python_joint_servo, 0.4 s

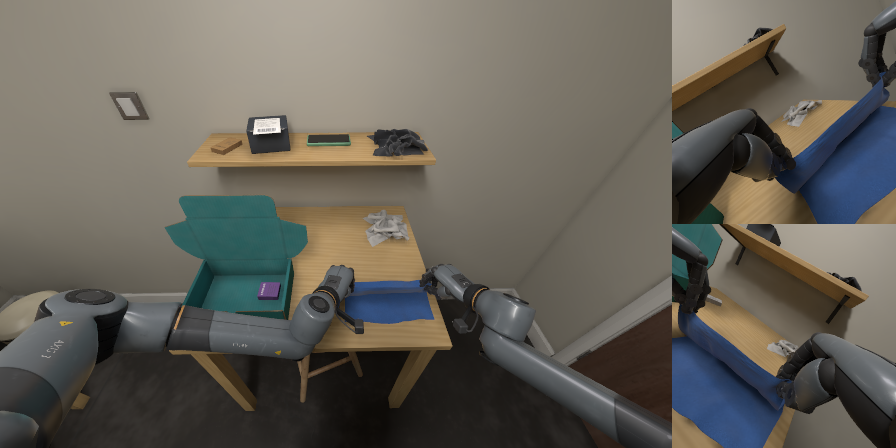R joints -3 63 -35 109 -2 -11 64, 536 -253 861, 34 25 -91, 88 26 40, 0, tips 16 46 120, 24 54 124, 6 54 124, -13 49 121. L joints 52 42 -95 104 -19 -55 113, 535 -36 860, 35 -22 -91, -89 22 -40, 0, tips 13 -51 121, 23 -44 122, 6 -57 129, -13 -47 121. Torso joints 699. Base. Head 0 42. Camera 134 0 1461, 74 0 -67, 0 -100 0
right.servo_j([-0.061, 1.108, -0.604, 1.899, -0.038, -0.195, 1.122])
right.gripper.move(0.000)
right.move_thumb(0.016, 0.046, 0.120)
right.move_index(0.024, 0.054, 0.124)
right.move_middle(0.006, 0.054, 0.124)
right.move_ring(-0.013, 0.049, 0.121)
left.servo_j([0.906, 0.730, -1.653, 1.811, -0.338, -0.953, 1.965])
left.gripper.move(0.000)
left.move_thumb(0.013, -0.051, 0.121)
left.move_index(0.023, -0.044, 0.122)
left.move_middle(0.006, -0.057, 0.129)
left.move_ring(-0.013, -0.047, 0.121)
torso.move(0.699)
base.move(0.000, 0.000, 0.000)
head.move(0.000, 0.734)

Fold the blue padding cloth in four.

right.servo_j([-0.181, 0.997, -0.523, 1.875, -0.134, -0.141, 1.076])
right.move_thumb(0.020, 0.063, 0.112)
right.move_index(0.023, 0.038, 0.117)
right.move_middle(0.006, 0.046, 0.120)
right.move_ring(-0.013, 0.050, 0.121)
left.servo_j([0.853, 0.713, -1.686, 1.789, -0.460, -0.980, 2.031])
left.move_thumb(0.020, -0.072, 0.110)
left.move_index(0.022, -0.034, 0.117)
left.move_middle(0.006, -0.038, 0.119)
left.move_ring(-0.013, -0.048, 0.121)
head.move(-0.002, 0.733)
